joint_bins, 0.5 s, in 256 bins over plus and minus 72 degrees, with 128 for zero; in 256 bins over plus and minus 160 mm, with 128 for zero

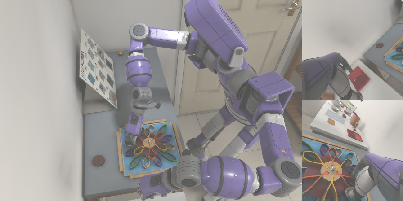R joints 130 38 -125 114 -128 35 -125, 495 -59 48, 0 -3 -100, 74 68 -2, 21, tips 15 21 125, 15 72 125, 6 43 73, -10 40 66. L joints 120 64 -79 94 91 -64 0, 578 283 221, 1 0 -100, -87 50 -1, 41, tips 15 -8 124, 15 -85 125, 6 -43 74, -10 -41 66. Torso joints 392. Base. Camera 742 635 1106, -29 -61 -74, -90 43 -1

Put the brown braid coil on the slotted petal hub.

132 122 133 119 136 138 140 112 128 116 128 128 140 128 128 128 129 128 128 128 128 128 128 128 128 128 128 108 128 128 128 128 128 128 128 128 128 128 128 128 127 128 128 128
